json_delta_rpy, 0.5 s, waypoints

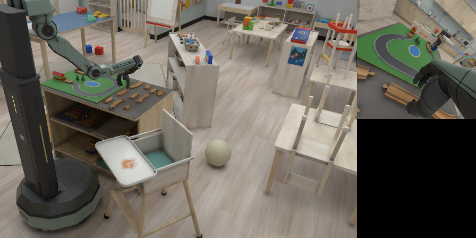R 641 -47 62, 0 1 -100, -1 100 1, 52, tips 19 21 149, 31 92 150, 8 92 150, -13 48 80. Base. Camera -897 -1673 1095, 70 49 -51, 60 -79 7

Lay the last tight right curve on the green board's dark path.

{"arm": {"position": {"x": -3.4, "y": -97.5, "z": -15.6}, "rotation": {"roll": -0.5, "pitch": -0.2, "yaw": 11.4}, "thumb": {"thumb_x": 0.1, "thumb_y": -0.6, "thumb_z": -0.2}, "index": {"index_x": 0.0, "index_y": 0.5, "index_z": 0.0}, "ring": {"ring_x": 0.0, "ring_y": 0.0, "ring_z": 0.1}}}
